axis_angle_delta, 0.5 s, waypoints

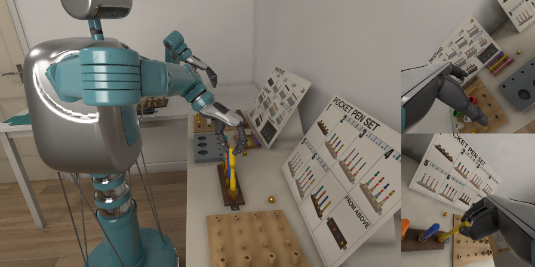R 471 -280 166, 6 -5 -100, 87 -49 8, 9, tips 16 35 124, 24 58 125, 7 59 125. L 409 238 225, 0 0 -100, -100 0 0, 96, tips 15 12 123, 21 -106 124, 4 -106 125. Base. Camera 388 -909 492, 0 92 -40, 100 -3 -7

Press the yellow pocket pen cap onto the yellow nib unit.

right position: 0.0 0.0 -0.8; rotation: 0.00 0.00 -1.00 13.7; gripper: 0.0; thumb: 0.1 0.9 -0.3; index: -0.1 -0.5 -0.1; middle: 0.0 -0.6 -0.2
base: 0.0 0.0 0.0
